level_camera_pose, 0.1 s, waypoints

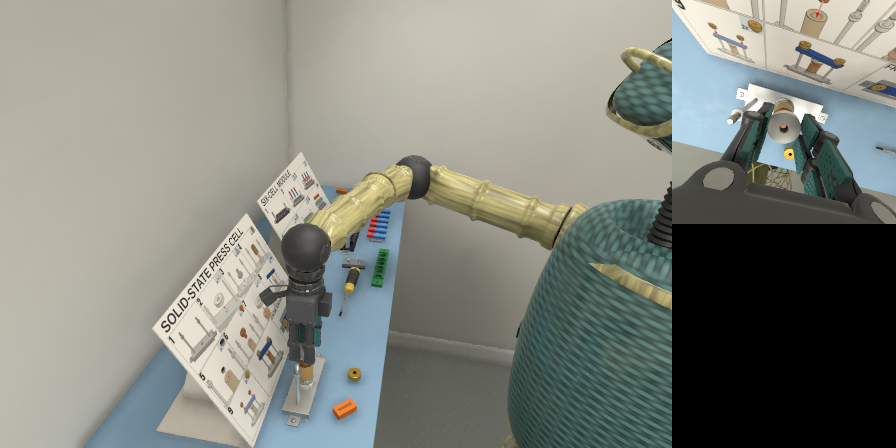R -41 620 636, 0 100 -1, 19 1 98, 37. Base. Camera 737, 2 47 88, 100 -3 0
R490655409500600499519501598037 B500500500

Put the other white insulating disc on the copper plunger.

R490656409500600499518501598036
